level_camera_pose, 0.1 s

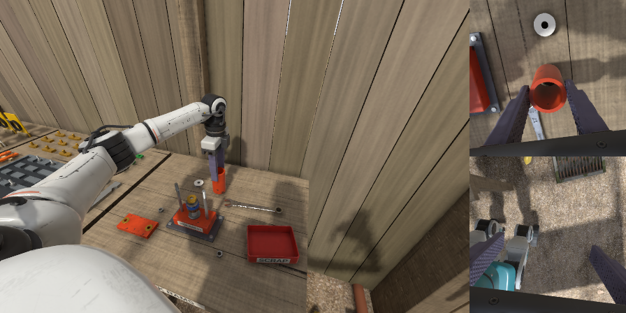R 354 182 -83, 0 100 0, 77 0 -64, 128. L -63 448 554, 0 100 0, 32 1 95, 52. Base. Camera 543, 0 56 83, 100 0 0
R589545229500600500577500436128 L484612389500600500532501595052 B500500500

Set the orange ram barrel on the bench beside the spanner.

L484614389500600500532500595042
